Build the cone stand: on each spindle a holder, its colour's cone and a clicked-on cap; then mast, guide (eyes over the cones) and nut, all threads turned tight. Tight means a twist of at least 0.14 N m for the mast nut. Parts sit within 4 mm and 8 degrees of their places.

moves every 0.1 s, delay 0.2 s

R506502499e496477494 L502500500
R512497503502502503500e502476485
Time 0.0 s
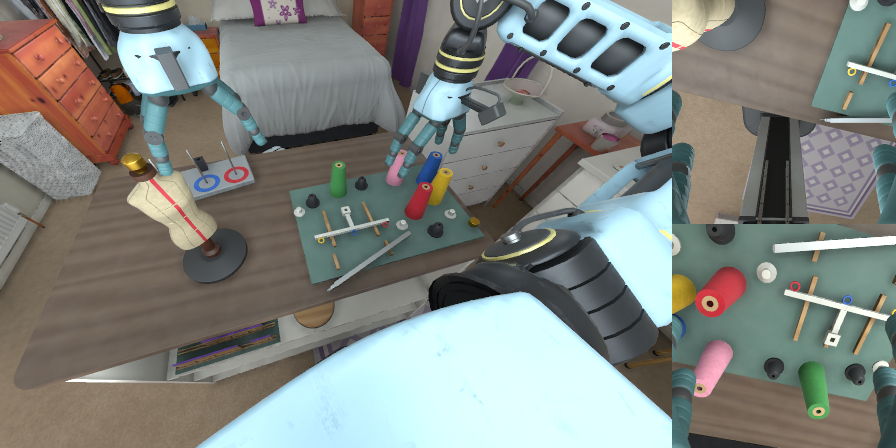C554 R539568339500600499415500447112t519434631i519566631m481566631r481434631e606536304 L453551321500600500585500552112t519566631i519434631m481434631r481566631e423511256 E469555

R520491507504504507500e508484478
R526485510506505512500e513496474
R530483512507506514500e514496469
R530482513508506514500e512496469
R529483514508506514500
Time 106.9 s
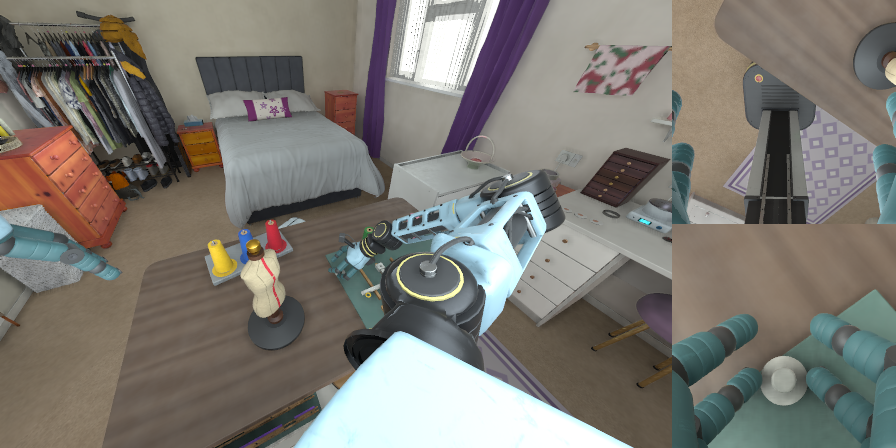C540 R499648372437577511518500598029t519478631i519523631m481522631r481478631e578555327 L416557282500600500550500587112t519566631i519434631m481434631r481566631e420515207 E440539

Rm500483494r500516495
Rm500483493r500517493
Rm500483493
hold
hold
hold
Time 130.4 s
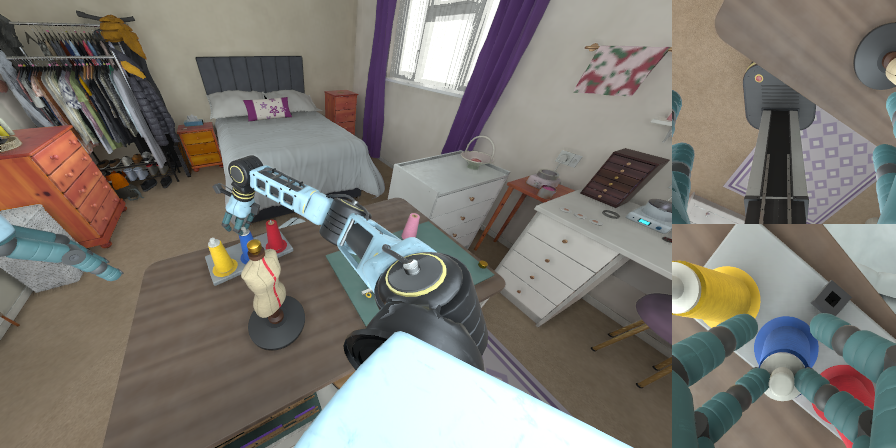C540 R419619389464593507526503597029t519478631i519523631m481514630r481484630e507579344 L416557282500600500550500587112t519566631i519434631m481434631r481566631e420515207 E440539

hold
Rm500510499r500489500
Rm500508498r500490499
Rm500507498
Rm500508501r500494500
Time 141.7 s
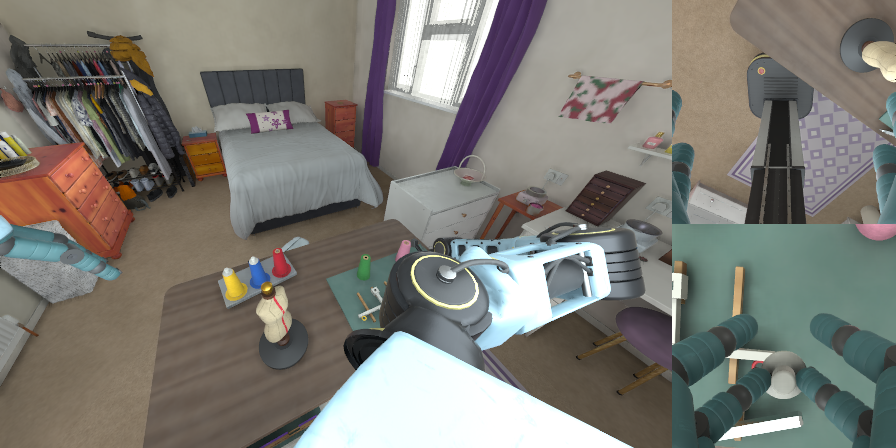C540 R564663378481593532585500552029t519478631i519523631m481515631r481484630e591562305 L416557282500600500550500587112t519566631i519434631m481434631r481566631e420515208 E440539

R434491515500491501500
R434491515500491501500
R435491514500491501500
R435491514500491500500
R434491515500491500500e468505538
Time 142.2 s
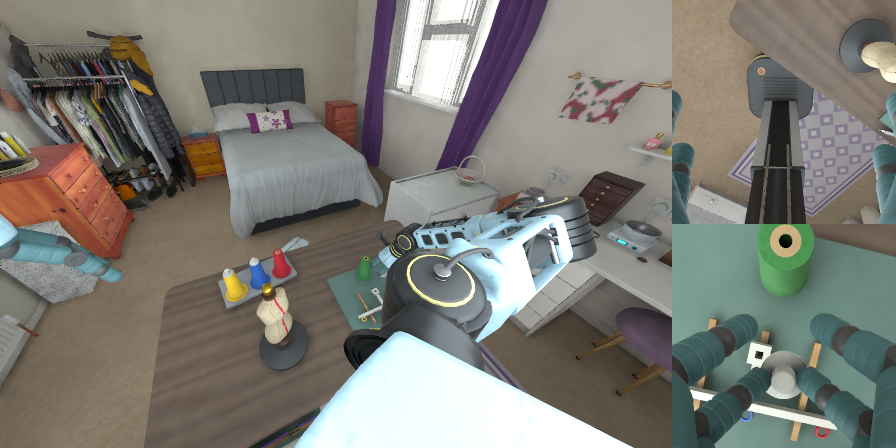C540 R536659383477593529577499563029t519478631i519523631m481515631r481484630e585559319 L416558282500600500550500587112t519566631i519434631m481434631r481566631e420515207 E440539

R434491515500491500500e464506538
R434491515500491500500
R435491514500491500500
R435491514500491500500
R434491514500491500500
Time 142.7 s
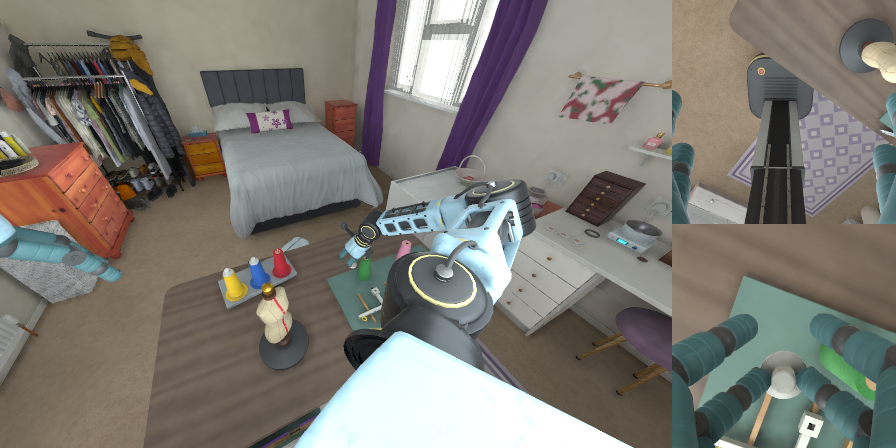C540 R508655388474593525568499573029t519478631i519523631m481515631r481484630e573561333 L416557282500600500550500587112t519566631i519434631m481434631r481566631e420515207 E440539

R434491514500491501500
R434491514501491501500
R434491514501491500500e433498525
R434490514501491500500e430498520
R434490515500492500500e427499514
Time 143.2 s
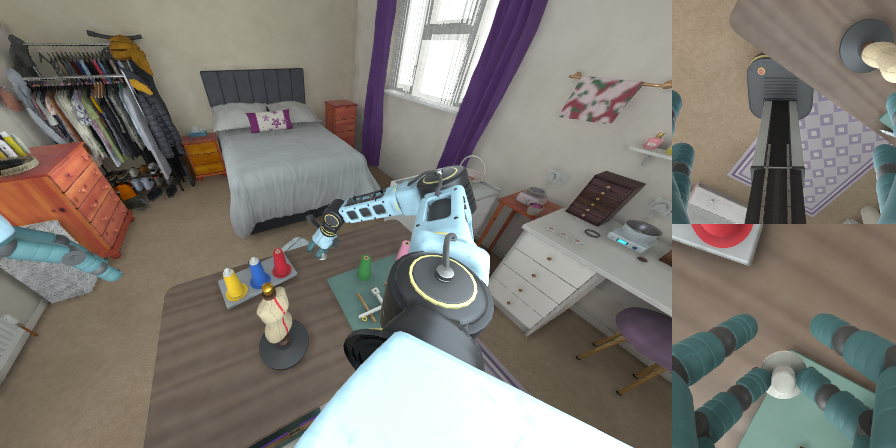C540 R480651394471593522558499581029t519478631i519523631m481515631r481484630e554561345 L416557282500600500550500587112t519566631i519434631m481434631r481566631e420515207 E440539

R434490515500492500500e425504508
R436492514500492500500e423508502
R443502511501492501500
R454511508501494501500
R472513504501496501500
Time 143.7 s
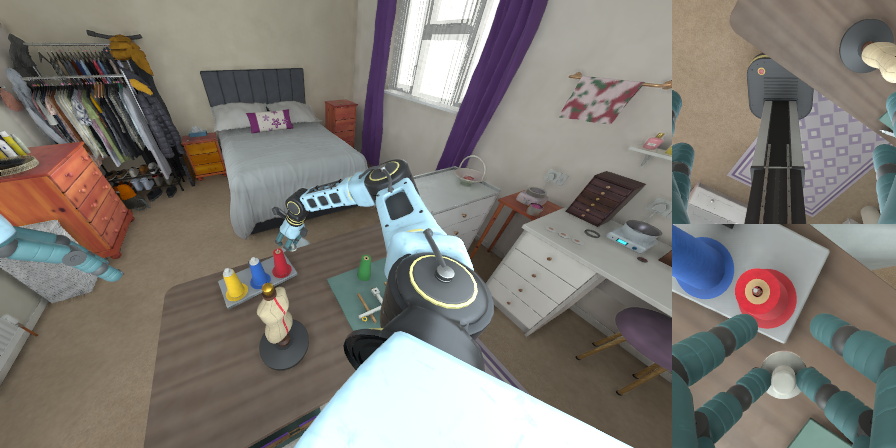C540 R452647400470594518548499588029t519478631i519523631m481515631r481484630e528561351 L416557281500600500550500587112t519566631i519434631m481434631r481566631e421515206 E440539

R488509502
hold
hold
hold
hold
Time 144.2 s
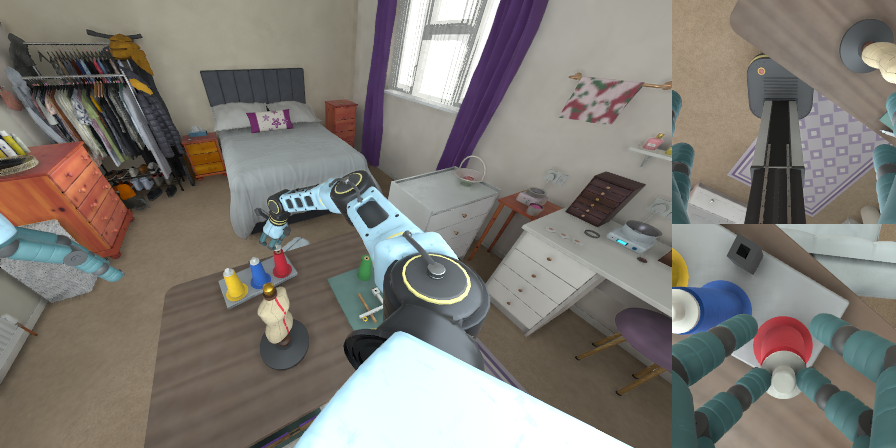C540 R439650402468593516543499590029t519478631i519523631m481515631r481484630e514566349 L417557281500600500550500587112t519566631i519434631m481434631r481566631e421515206 E440539

R503502499
R503504499
R504506499
R504507499
R504507499
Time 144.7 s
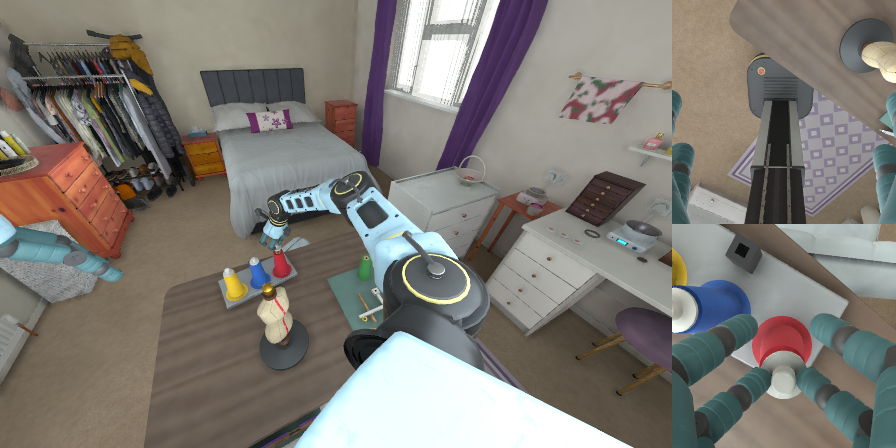C540 R439650402468593517543499590029t519478631i519523631m481515631r481484630e514566349 L417557281500600500550500587112t519566631i519434631m481434631r481566631e421515206 E440539

R503507499
R503506499
R503507499
R503506499
hold
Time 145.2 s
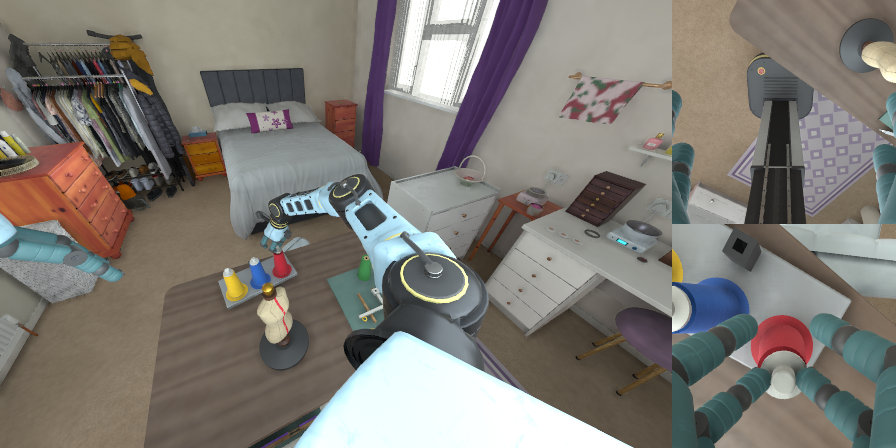C540 R439653402468593517543499590029t519478631i519523631m481515631r481484630e513568349 L417557281500600500550500587112t519566631i519434631m481434631r481566631e421515206 E440539

hold
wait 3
R503503499
R503505499
R503508499
R503510499
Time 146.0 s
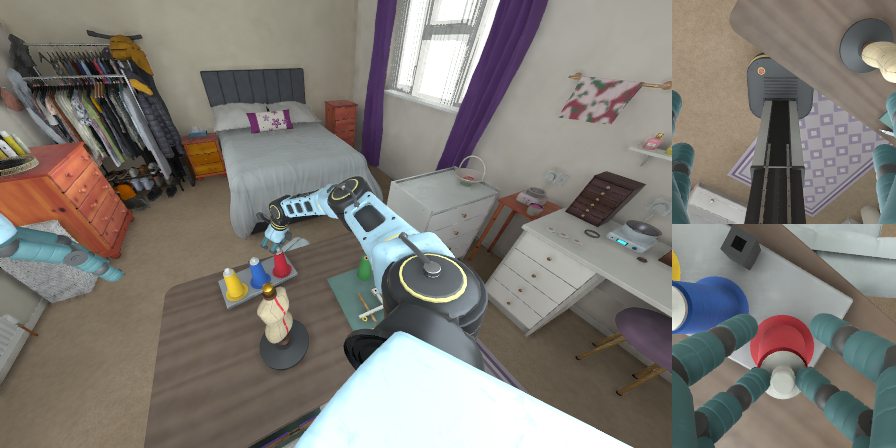C540 R439655402468593517543499590029t519478631i519523631m481515630r481484630e512569349 L417557282500600500550500587112t519566631i519434631m481434631r481566631e421515207 E440539

R503512500
R503513500
R503515500
R503517500
R504520500
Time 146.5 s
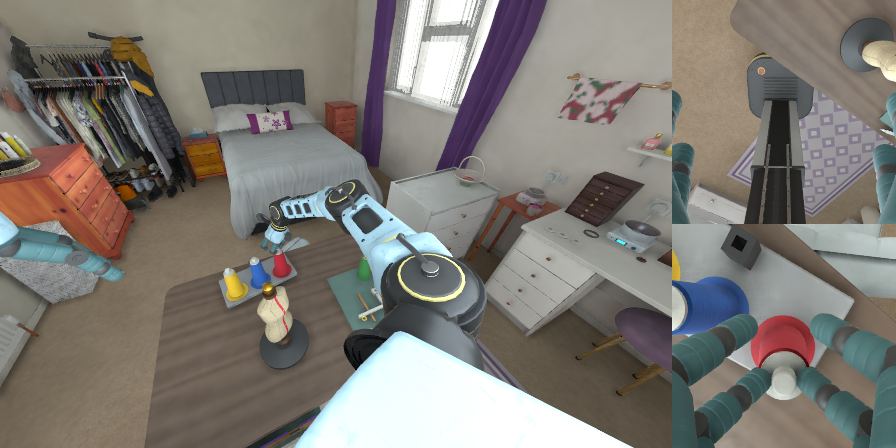C539 R439655404468593517543499590029t519478631i519523631m481515630r481484630e510571349 L416557282500600500550500587112t519566631i519434631m481434631r481566631e420515209 E440539

R504522500
R501504504 L501502505
hold
hold
hold
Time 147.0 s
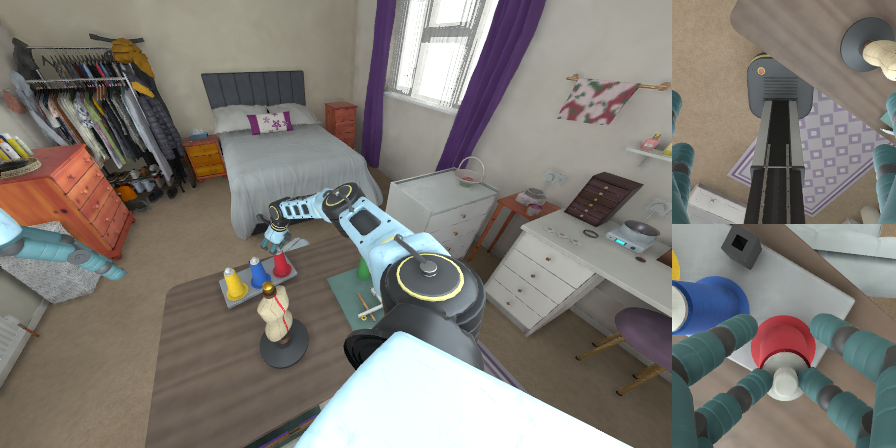C539 R438656404468593517543498590029t519478631i519523631m481516630r481485629e508572349 L416557283500600500550500587112t519566631i519434631m481434631r481566631e420515210 E440539

hold
hold
hold
R501502501
R501499502
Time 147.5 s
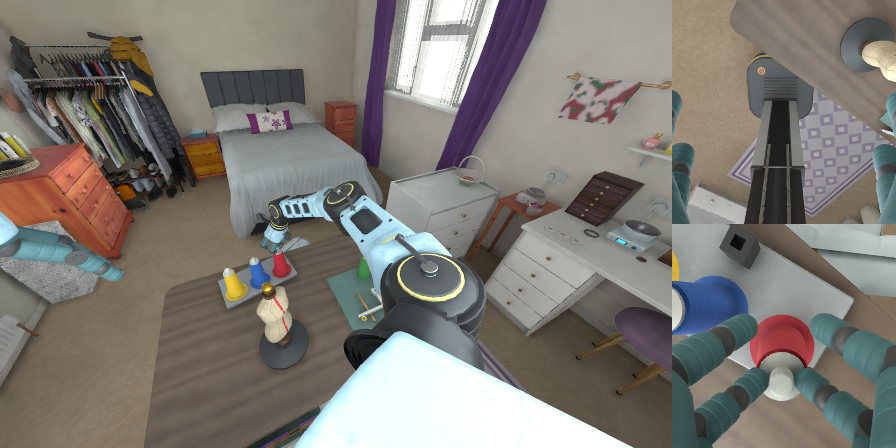C539 R438655404468593516543499590029t519478631i519523631m481514630r481483630e509571348 L416557282500600500550500587112t519566631i519434631m481434631r481566631e420515208 E440539

hold
hold
hold
hold
Rm500504499r500499499
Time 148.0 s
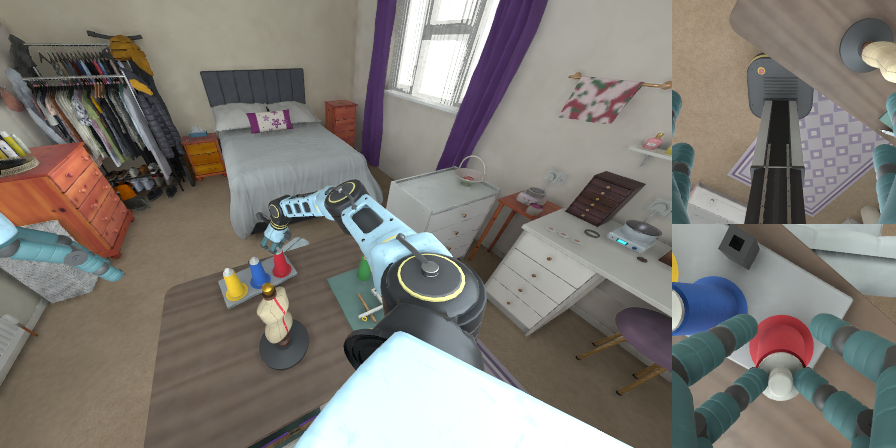C540 R439655403468593516543499590029t519478631i519523631m481513630r481482630e510570348 L416557282500600500550500587112t519566631i519434631m481434631r481566631e420515207 E440539

Rm500509499r500489500
Rm500507498r500490499
Rm500511500r500489500
Rm500506501r500498500
Rm500503502r500502501
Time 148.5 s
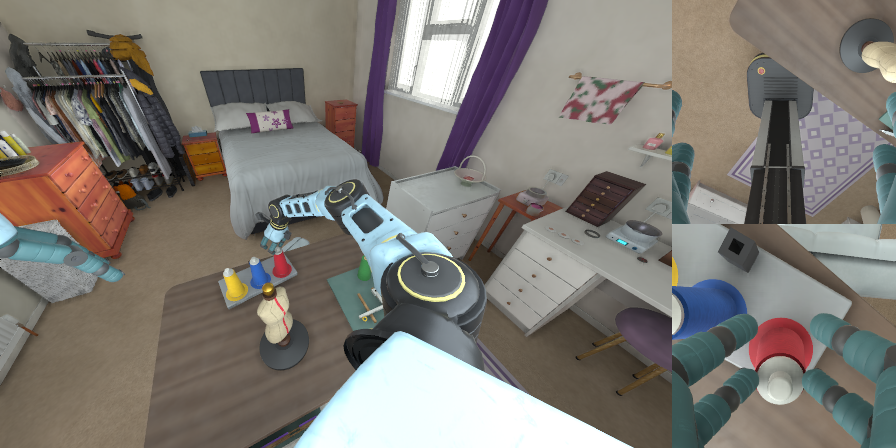C540 R439655403468593516543499590029t519478631i519523631m481520629r481475630e511570348 L417557281500600500550500587112t519566631i519434631m481434631r481566631e421515206 E440539

hold
Rr500503501
hold
hold
R503500498
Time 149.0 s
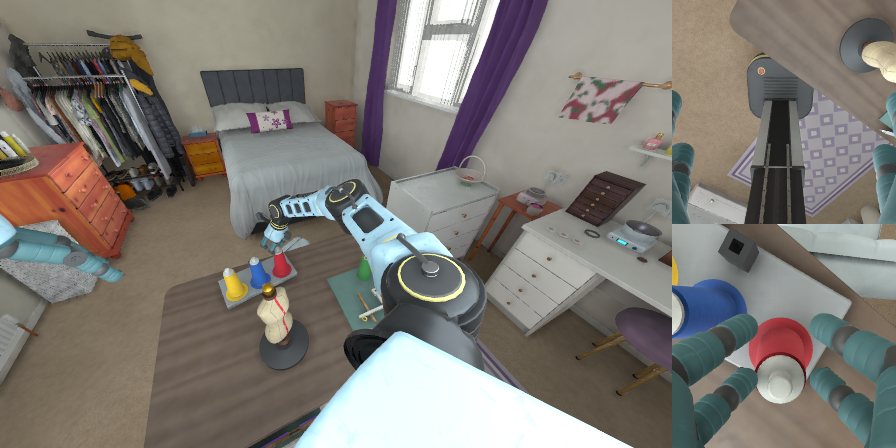C540 R438655403468593517543499590029t519478631i519523631m481524631r481475631e511570348 L417557281500600500550500587112t519566631i519434631m481434631r481566631e421515206 E440539

R504497498t500501500i500498500m500497501r500503500
R508484496500497500500t500504498i500493498m500495499r500506498
R513472492500492499500t500501500i500499500m500497500r500502500
R517473488501481498500
R519485485502469497500
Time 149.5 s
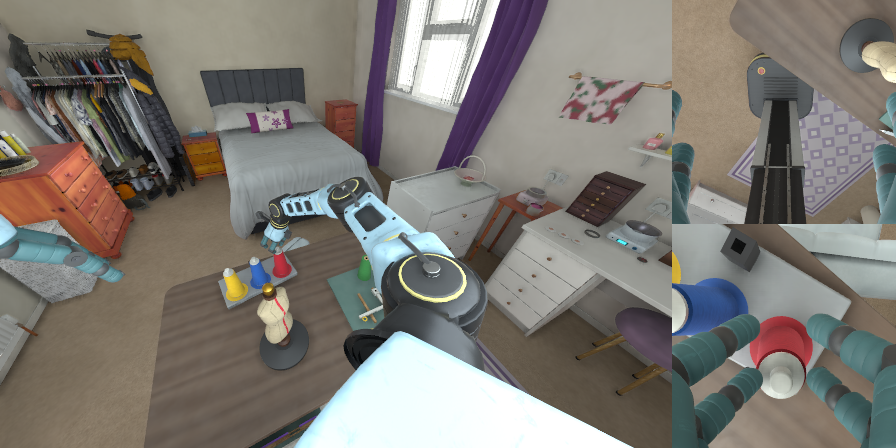C540 R439653403468593516541499591023t519480630i519519631m481521631r481479630e512569348 L417557281500600500550500587112t519566631i519434631m481434631r481566631e421515206 E440539

R523497483502461496500
R526505481502457495500e504500500
R529507479502457495500e507502500 L501501501
R530508479502457495500e505502500
R531508478502457495500e506502499
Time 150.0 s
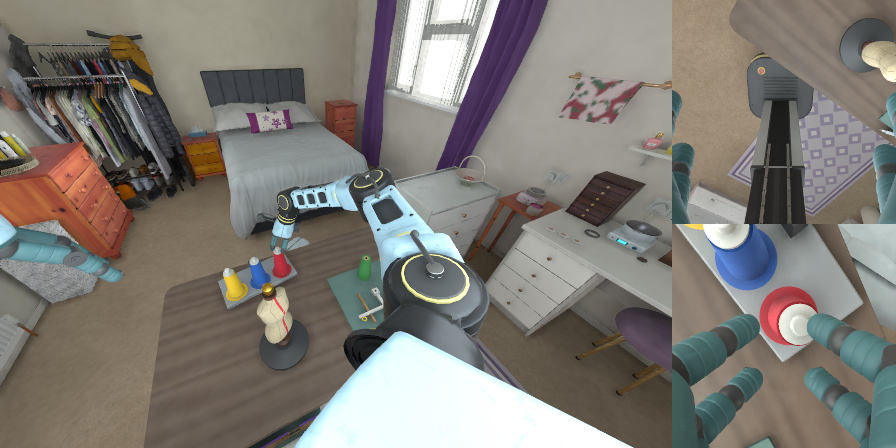C540 R447648396468595504496494600026t519479631i519521631m481521631r481478631e523565350 L417557281500600500550500587112t519566631i519434631m481434631r481566631e420515206 E440539

R532508479502457495500
R533507479502457495500
R533508479502457495500
R534508480502457495500
R536509480503457496500
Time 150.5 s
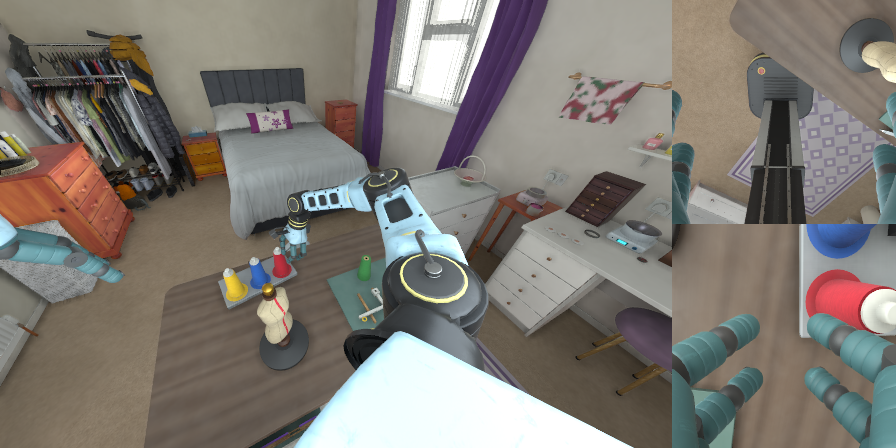C540 R460651387477597490438493578026t519479631i519521631m481521631r481478631e530565350 L416558281500600500550500587112t519566631i519434631m481434631r481566631e420515206 E440539

R539509480504457499500
R543509479504458503500
R545509479503458506500
R546509480503458507500
R546510481503457507500
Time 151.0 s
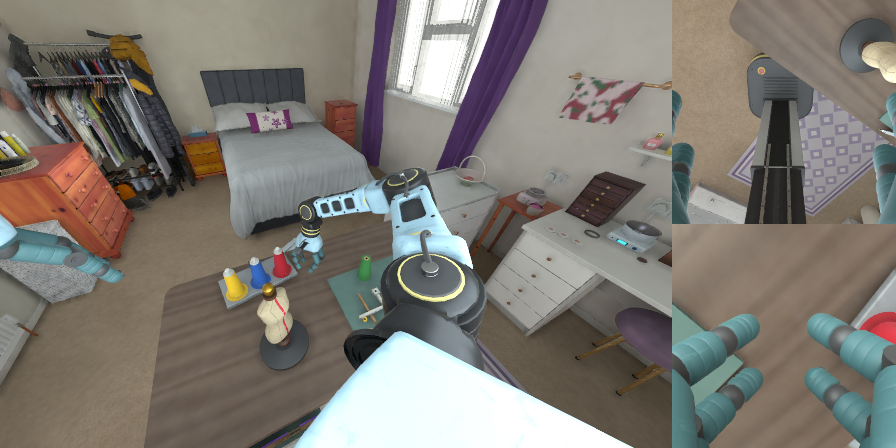C540 R475654378487598485404491528026t519479631i519521631m481521631r481478631e540564349 L416558281501600500550500587112t519566631i519434631m481434631r481566631e421515206 E440539

R546510482504457506500
R545510483504457506500
R545511483504458506500
R546511483504458505500
R548511482506458504500
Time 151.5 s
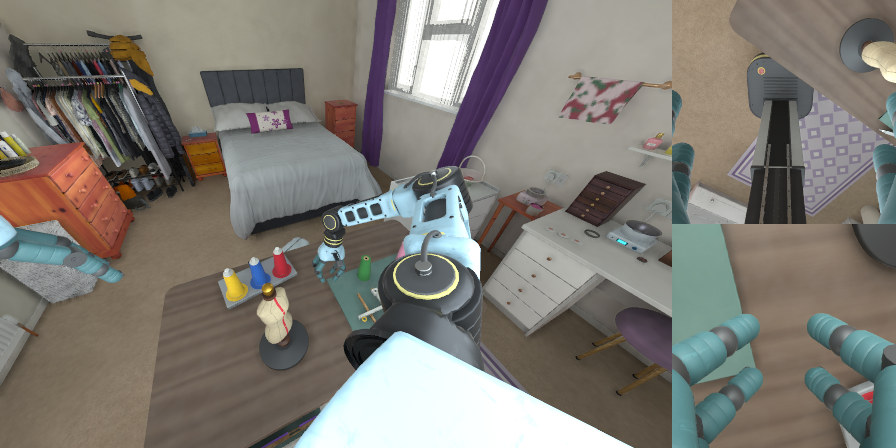C540 R493658370487598482407482467026t519479631i519521631m481521631r481479631e554561345 L416558281500600500550500587112t519566631i519434631m481434631r481566631e420515206 E440539

R550512481509458501500e523495486 Le496506500
R552512479512459498500
R553513478515460497500
R554513478515460496500
R553513478516460496500
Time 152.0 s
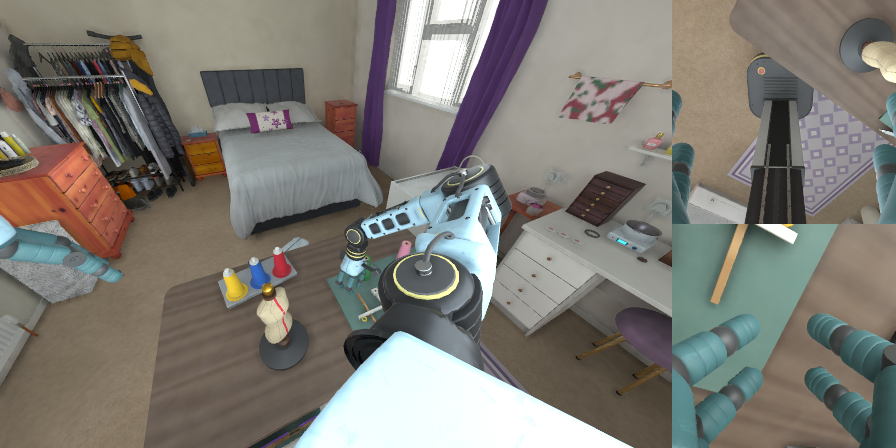C540 R513662362494599489443488419026t519479631i519521631m481521631r481479631e566557338 L416557281500600500550500587112t519566631i519434631m481434631r481566631e420515206 E440539

R551511479515461495500
R547510479512463488500e509491491
R543508481509467480500e500499500
R539507482508470473500
R536506484509473469500
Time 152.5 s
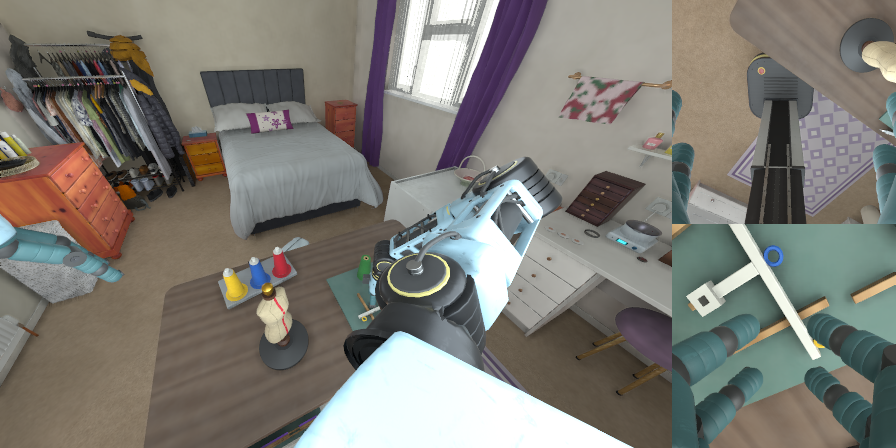C540 R534667354505599509496510401026t519479631i519521631m481521631r481479631e575551330 L416557282500600500550500587112t519566631i519434631m481434631r481566631e420515207 E440539

R534506483509474467500
R534506483509474466500
R533507482509474466500
R533508482509474467500
R529513483509476470500
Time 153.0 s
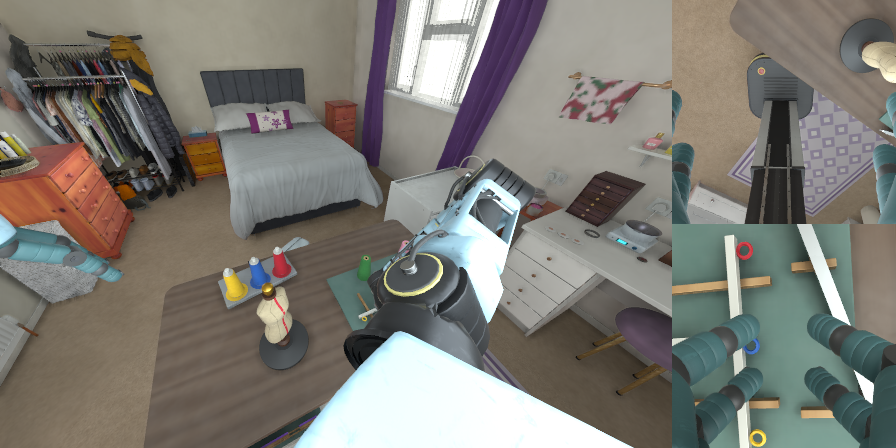C540 R550668346539587529540512409026t519479631i519521631m481521631r481479631e570554335 L416557282500600500550500587112t519566631i519434631m481434631r481566631e420515207 E440539

R525517485507480474500e455549518
R517515490505487483500
hold
hold
hold
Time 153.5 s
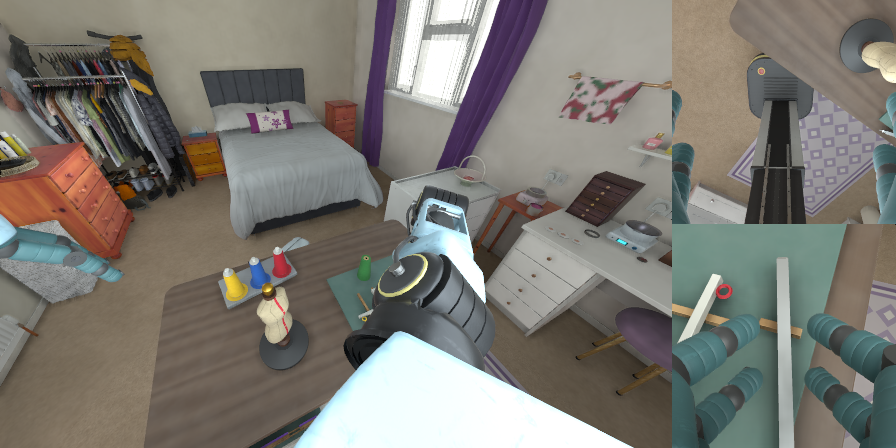C540 R560673341555565552568501426026t519479631i519521631m481521631r481479631e555570344 L416557282500600500550500587112t519566631i519434631m481434631r481566631e420515207 E440539

hold
hold
R500512501
R500522502
R500527502
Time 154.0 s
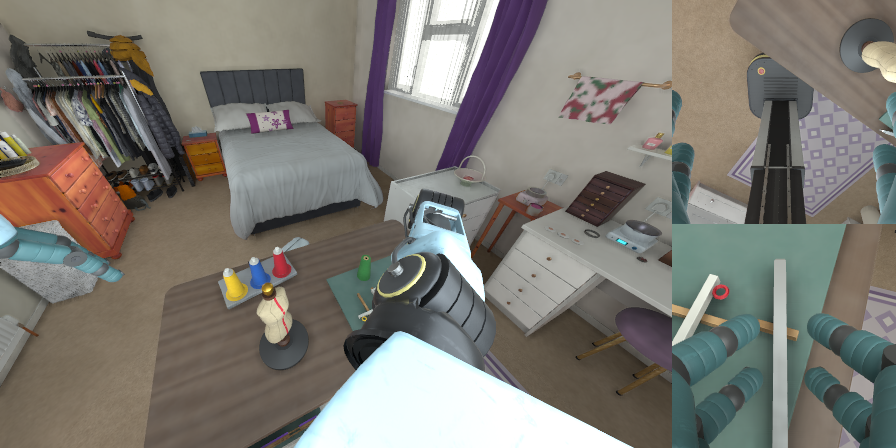C540 R560673340556564552568500427026t519479631i519521631m481521631r481479631e553572344 L416557282500600500550500587112t519566631i519434631m481434631r481566631e420515207 E440539

R500525501
R501521500
R501519500
R501513500
hold
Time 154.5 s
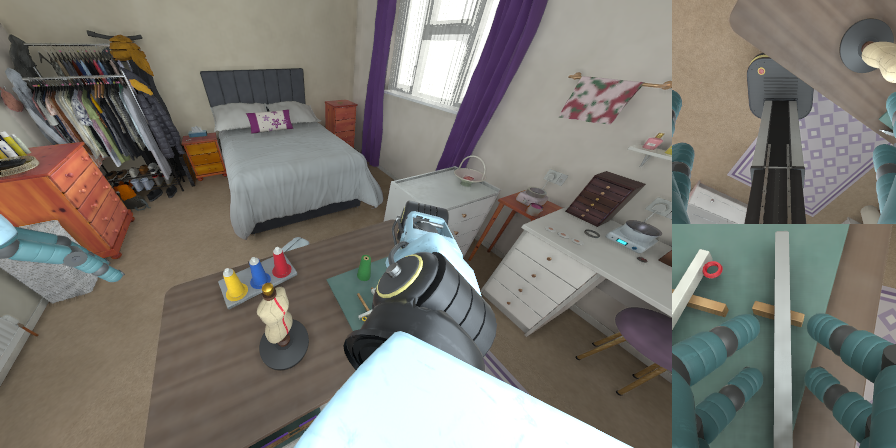C540 R560682341556564552568500427026t519479631i519521631m481521631r481479631e548579344 L416558282500600500550500587112t519566631i519434631m481434631r481566631e420515207 E440539

hold
hold
Rm500492500r500508500
Rm500484495r500517495
Rm500483494r500517494
Rm500484494r500516493
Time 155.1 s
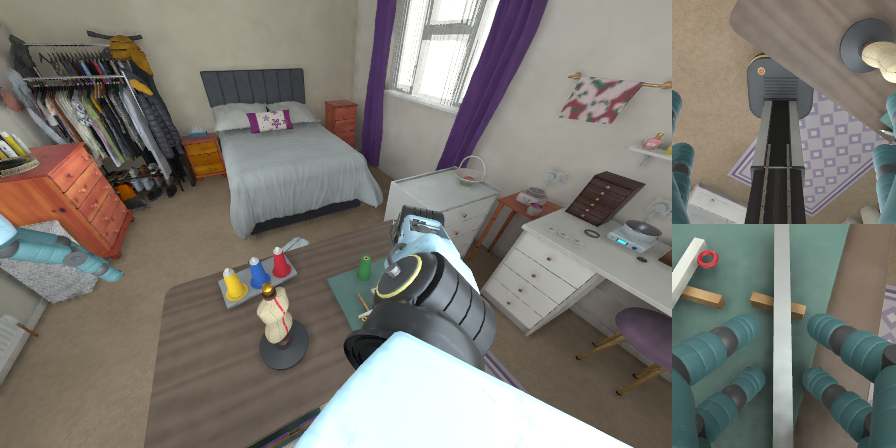C540 R560684341556564552568500427026t519479631i519521631m481517631r481482631e546581344 L416557282500600500550500587112t519566631i519434631m481434631r481566631e420515207 E440539

Rm500484492r500516492
Rr500516492
hold
hold
hold
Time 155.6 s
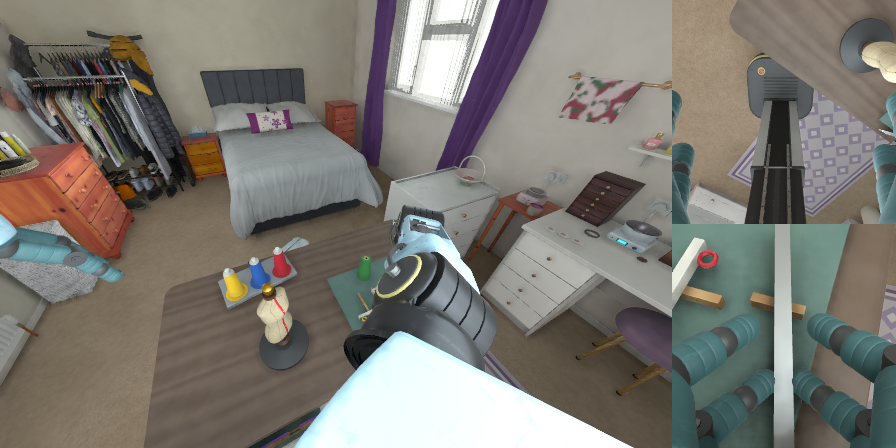C540 R560685341556564552568500427026t519479631i519521631m481511629r481488629e546581343 L416557282500600500550500587112t519566631i519434631m481434631r481566631e420515207 E440539

R498479502
R491459505500500501500
R476449510502503507500
R463455515505505513500
R451465520507507518500
R444472523507508520500
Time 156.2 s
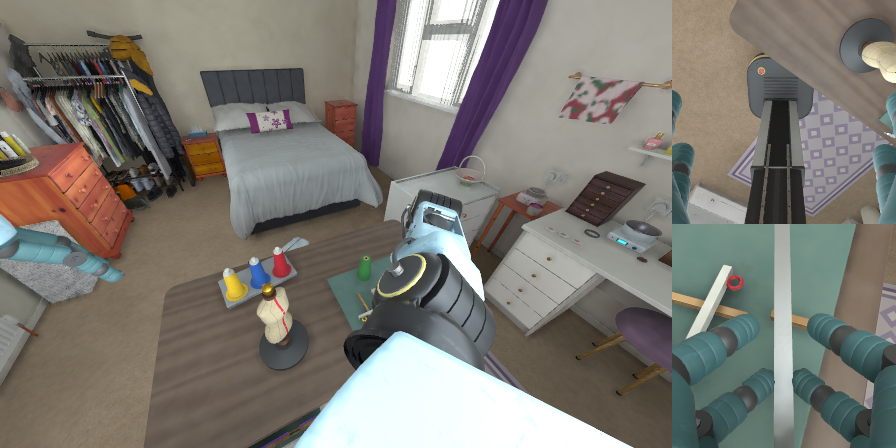C540 R555672342554566551567503426026t519479631i519521631m481511629r481488629e552573344 L416557282500600500550500587112t519566631i519434631m481434631r481566631e420515207 E440539

R441477525507508520500
R440479525507508520500
R440480524507508520500
R440480523507508520500
R441480523506508521500
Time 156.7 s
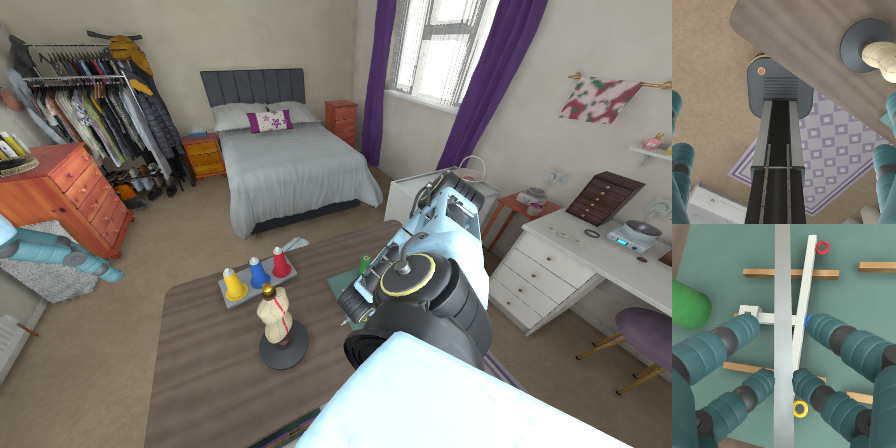C540 R531661352541574553553527420026t519479631i519521631m481511629r481488629e558563343 L416558282500600500550500587112t519566631i519434631m481434631r481566631e420515207 E440539

R440479523506509521500
R440479523505509521500
R440479522504510521500
R440480522504510522500
R440480522504510522500
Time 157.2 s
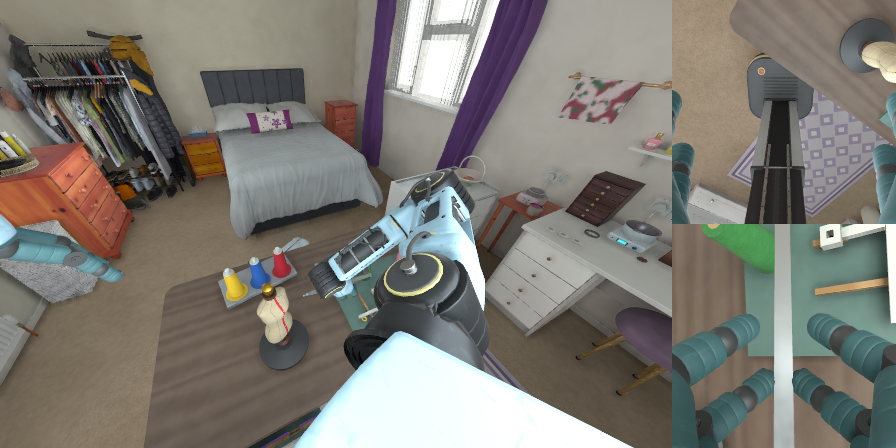C540 R505652361526580555532547417026t519479631i519521631m481511629r481488629e555563345 L416557282500600500550500587112t519566631i519434631m481434631r481566631e420515207 E440539

R439480522504510522500e467508510
R439479522503510522500e464506510
R439478523502511523500
R441477523501512524500
R441476524501513525500
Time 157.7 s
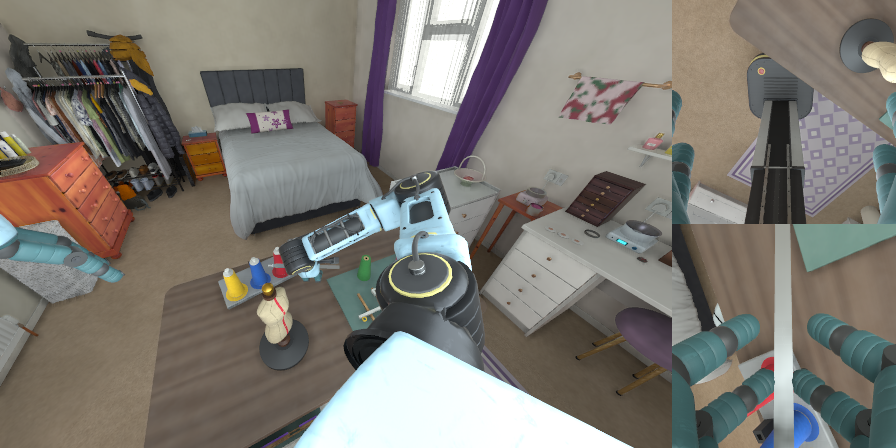C540 R478643370509582556503556417026t519479631i519521631m481511629r481488629e546565348 L416558282500600500550500587112t519566631i519434631m481434631r481566631e420515207 E440539

R442476524500514526500
R441475524500514526500
R441475524499514527500
R442474525499515527500
R444472527498516529500
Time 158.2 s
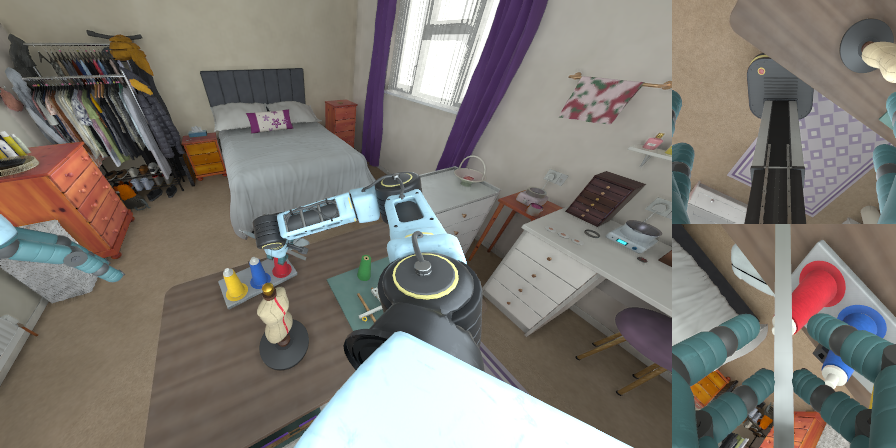C540 R452633380491582556467551421026t519479631i519521631m481511629r481488629e536566350 L416557282500600500550500587112t519566631i519434631m481434631r481566631e420515207 E440539

R446469529496518531500e458502499
R448469530495519533500
R451474530493520535500
R456486528493520535500
R467511522495515526500
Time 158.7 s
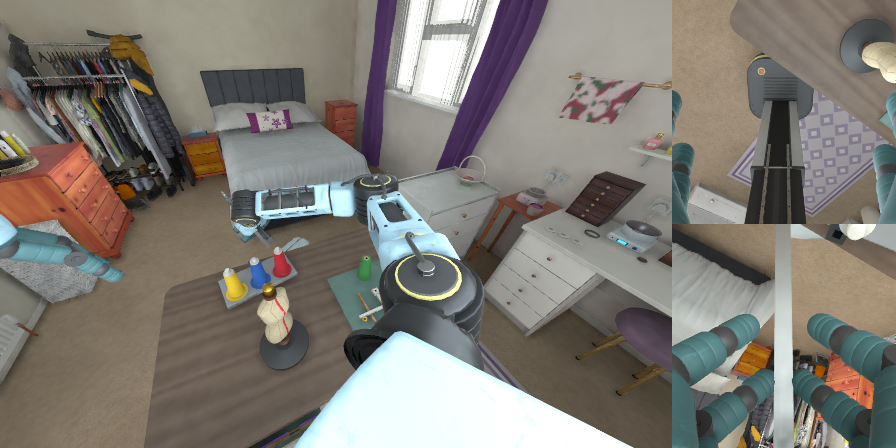C540 R427621392471577557431525432026t519479631i519521631m481511629r481488629e524567350 L417557281500600500550500587112t519566631i519434631m481434631r481566631e421515206 E440539

R479535516498508515500
R491554508
R498561504
R503564500
R505561499
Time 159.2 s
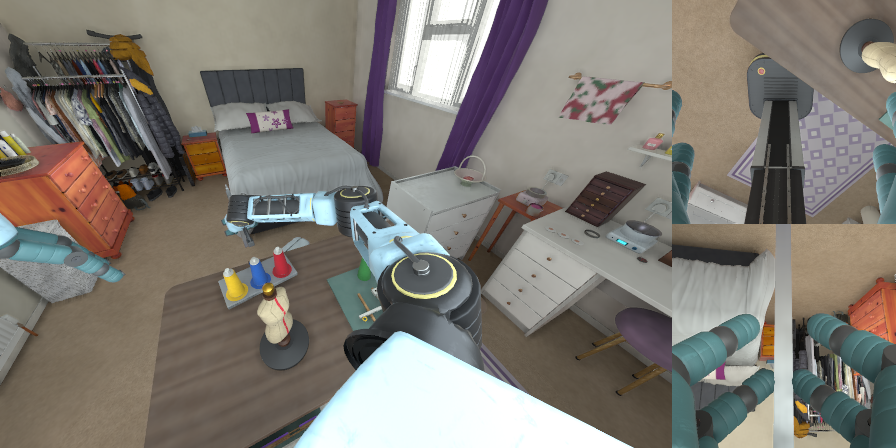C540 R415629400460571558417500444026t519479631i519521631m481511629r481488629e514573348 L417557281500600500550500587112t519566631i519434631m481434631r481566631e421515206 E440539

R506544498
R505525498
hold
hold
hold
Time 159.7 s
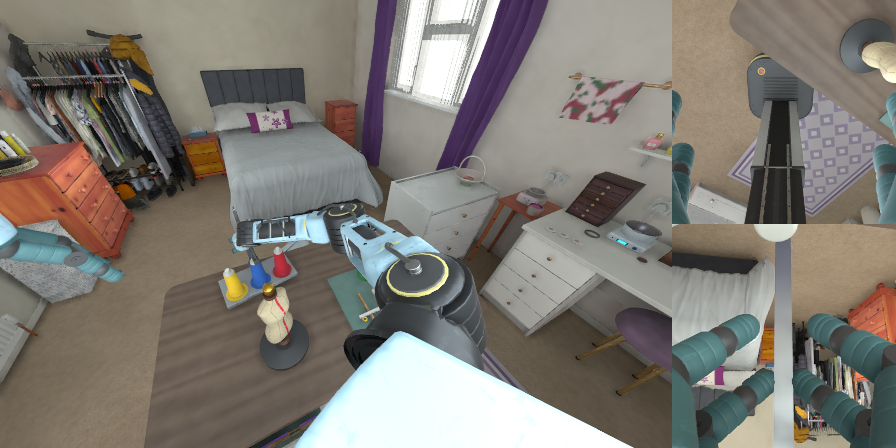C540 R415647399460570559418500443026t519479631i519521631m481511629r481488629e509581344 L417557281500600500550500587112t519566631i519434631m481434631r481566631e421515206 E440539

hold
hold
hold
R503499499
hold
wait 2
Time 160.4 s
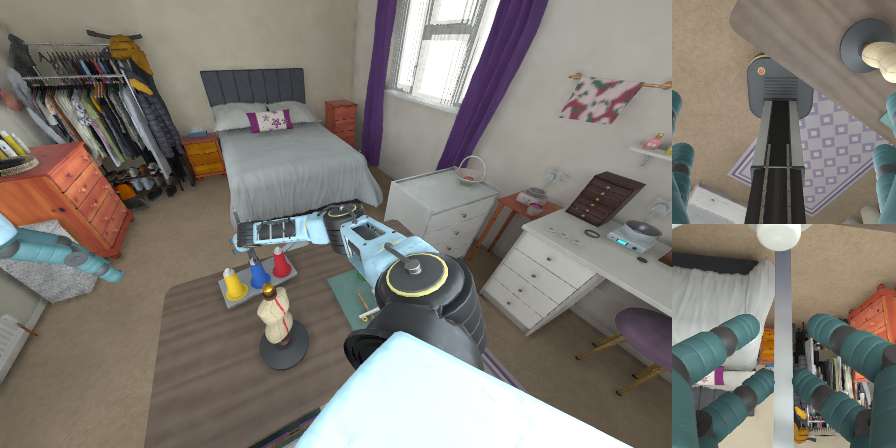C540 R415648399460570559418500443026t519479631i519521631m481511629r481488629e508581344 L417557281500600500550500587112t519566631i519434631m481434631r481566631e421515206 E440539

hold
R503501499
R504503499
R504506499
R504507499501500500500
R504507499
R503507499
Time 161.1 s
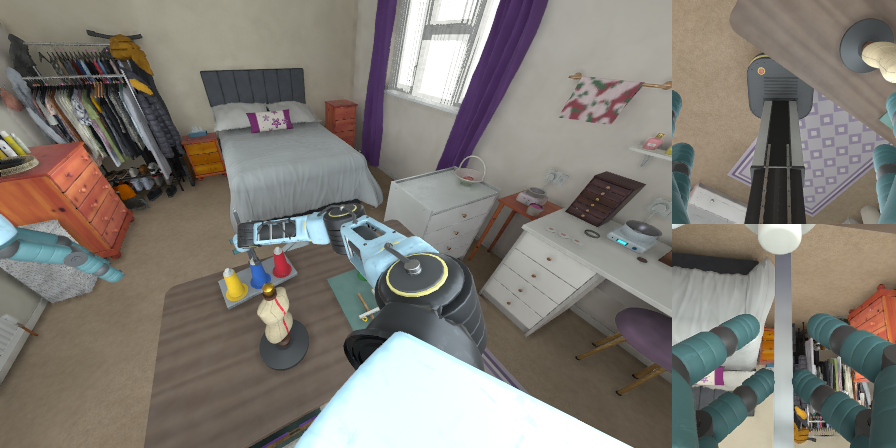C540 R415648399460570559418500443026t519479631i519521631m481511629r481488629e509582344 L417557281500600500550500587112t519566631i519434631m481434631r481566631e421515206 E440539

R503507499
R503508499
R503508499
R503507499
R503507499
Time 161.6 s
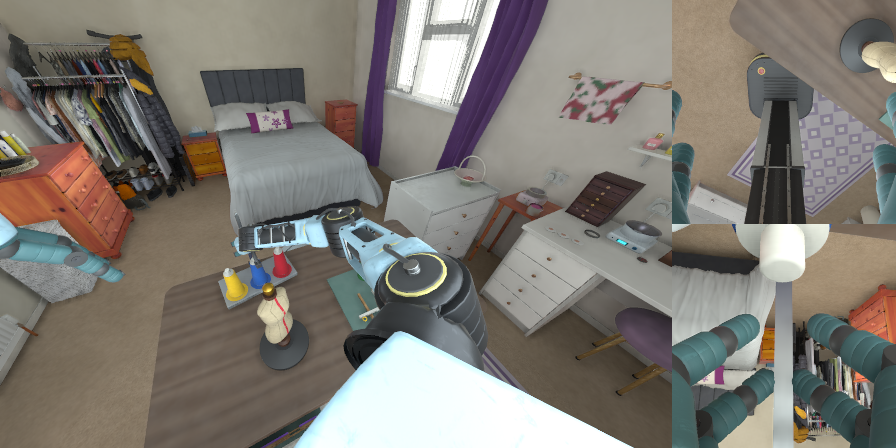C540 R415651399460570559418501443026t519479631i519521631m481511629r481488629e508583343 L417557281500600500550500587112t519566631i519434631m481434631r481566631e421515206 E440539

R503507499
R503507499
R503507499
R504506499
R504507499
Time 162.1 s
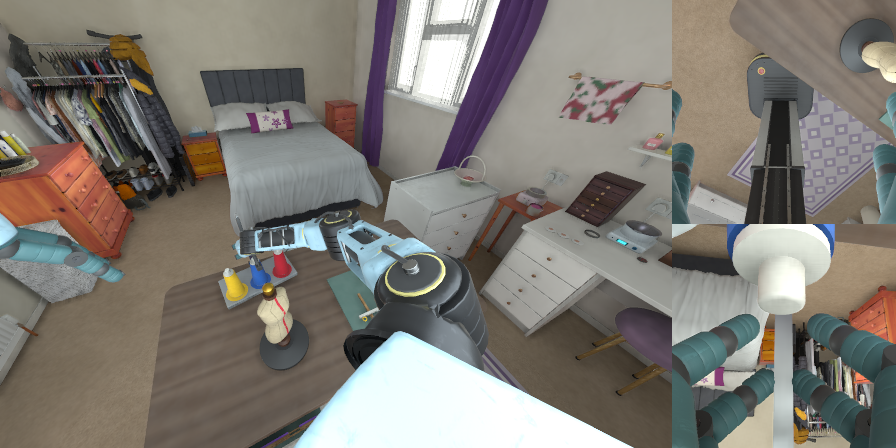C540 R415654399460570559418501443026t519479631i519521631m481511629r481488629e506584342 L417557281500600500550500587112t519566631i519434631m481434631r481566631e421515206 E440539

R504507499
R503507499
R503507498
R503507498
R504506499
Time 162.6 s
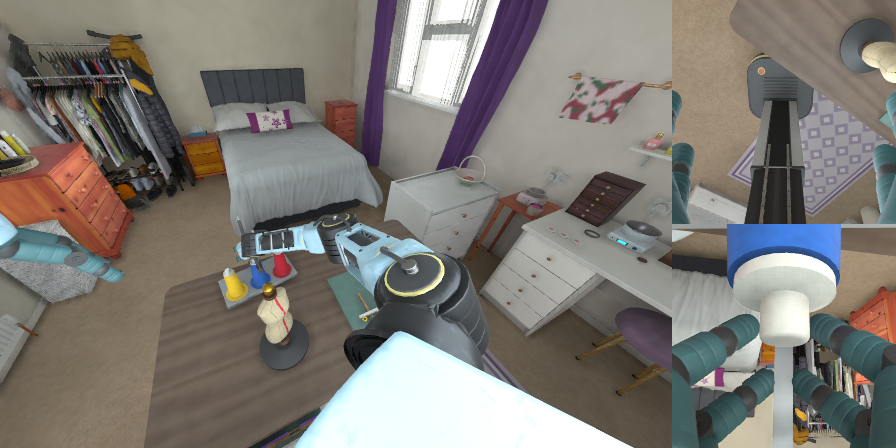C540 R415657399460570559418501443026t519479631i519521631m481511629r481488629e505586341 L417557281500600500550500587112t519566631i519434631m481434631r481566631e421515206 E440539

hold
hold
hold
Rm500509499r500491499
Rm500507498r500493498
Rm500507498r500493498
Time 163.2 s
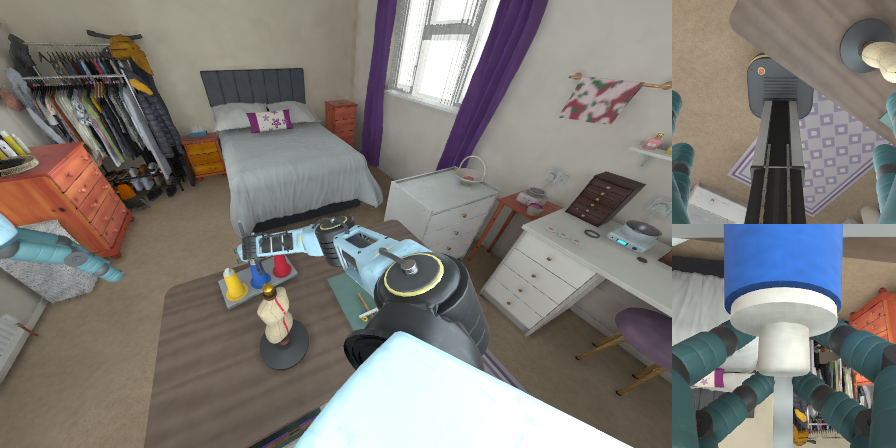C540 R415659399460570559418501443026t519479631i519521631m481511629r481488629e504587340 L417557281500600500550500587112t519566631i519434631m481434631r481566631e421515206 E440539

Rm500511500r500490500
Rm500507503r500494503
Rm500503503r500497503
Rm500500503
Rr500501501
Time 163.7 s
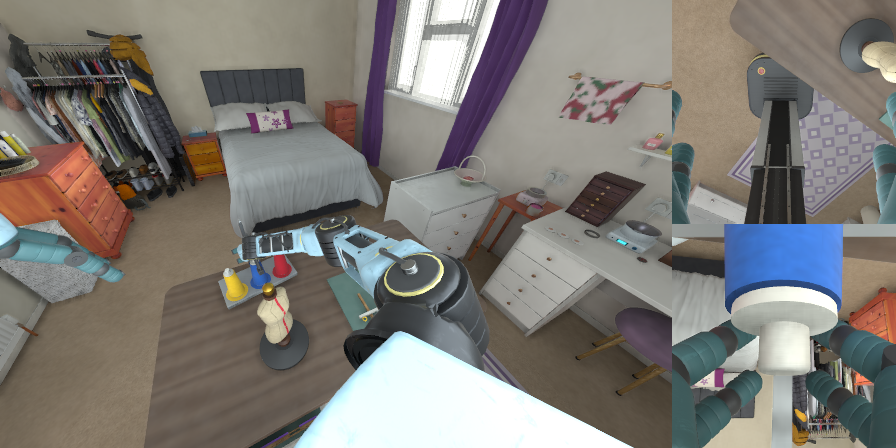C540 R415659399460570559418501443026t519479631i519521631m481523628r481477628e504587340 L417557281500600500550500587112t519566631i519434631m481434631r481566631e421515207 E440539

Rr500501501
hold
hold
hold
hold
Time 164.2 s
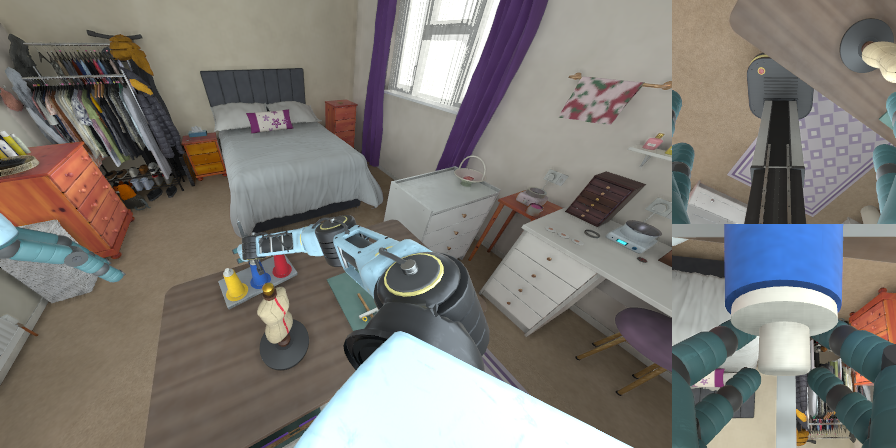C540 R415659399460570559418501443026t519479631i519521631m481523631r481477631e504587340 L417557282500600500550500587112t519566631i519434631m481434631r481566631e421515207 E440539

hold
hold
hold
hold
hold
